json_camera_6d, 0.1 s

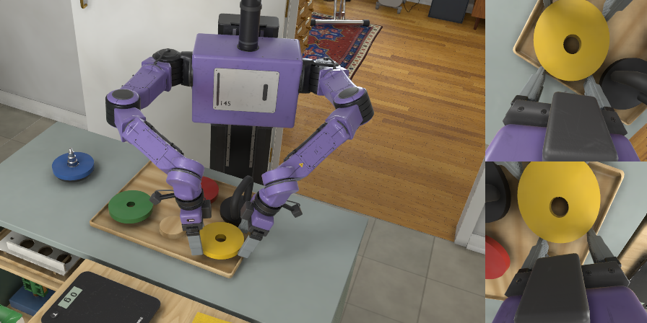R -115 197 1403, 9 80 60, 2 60 -80, 78. L 4 203 1412, -41 73 54, -2 -60 80, 77. Base. Camera 1040, 6 -80 -60
{"right": {"position": [-0.115, 0.197, 1.403], "rotation": [0.996, -0.084, -0.036, 0.021, 0.599, -0.800], "gripper": 0.078}, "left": {"position": [0.004, 0.203, 1.412], "rotation": [-0.911, -0.318, -0.261, -0.020, -0.600, 0.800], "gripper": 0.077}, "base": [0.000, 0.000, 0.000]}

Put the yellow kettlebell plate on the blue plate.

{"right": {"position": [-0.111, 0.197, 1.404], "rotation": [0.995, -0.089, -0.039, 0.022, 0.598, -0.801], "gripper": 0.076}, "left": {"position": [0.000, 0.202, 1.412], "rotation": [-0.910, -0.321, -0.264, -0.020, -0.600, 0.800], "gripper": 0.076}, "base": [0.000, 0.000, 0.000]}
